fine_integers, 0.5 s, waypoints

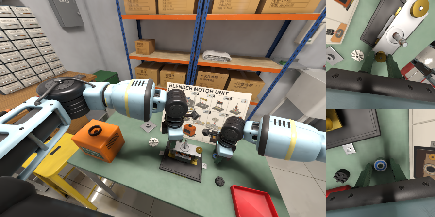R 497 -189 820, 0 -1 -100, 99 -10 0, 46. L 460 33 932, -1 0 -100, -96 -28 0, 32. Base. Head 12 40. Camera 187 17 1346, 75 15 -64, 20 -98 0
49721,-18906,81955,23307,21024,-111,4581,45968,3286,93192,-25115,18867,116,3202,0,0,0,2010,6966

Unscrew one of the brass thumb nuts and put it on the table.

49711,-18901,81959,23216,21074,-144,4581,45936,3221,93236,-11679,29214,175,3201,-9,-3,0,2072,6974
